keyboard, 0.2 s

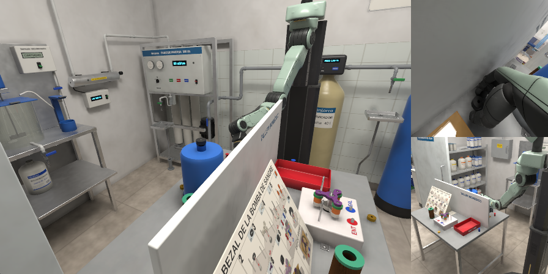R 178 556 772, 15 99 -2, -11 0 -99, 44, tips 20 24 148, 31 87 150, 8 87 150, -13 48 80. Base. Camera 576, -2 38 92, 100 5 0

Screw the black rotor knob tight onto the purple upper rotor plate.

> x9 thumb 0 4 0 index 0 -4 0 middle 0 -5 0
